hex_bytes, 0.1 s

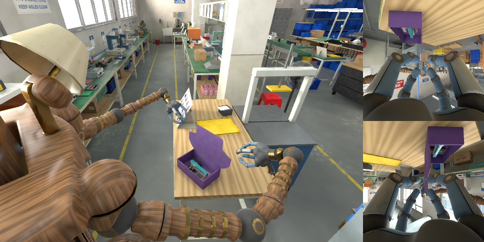R 361 738 775, -58 54 61, -77 -60 -19, 37, tips 0 -28 179, 28 -1 179, 0 28 178, -28 0 179. L 6 738 1157, 57 54 -62, 25 60 76, 35, tips 0 27 179, 27 0 179, 0 -27 179, -27 0 179. Base. Camera 1019, 0 54 84, 100 0 0

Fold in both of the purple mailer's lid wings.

83C7C8841800800800CFA80080080080080080080080080080080080083684483B800800800D1C800800800800800800800800800800800800800800800
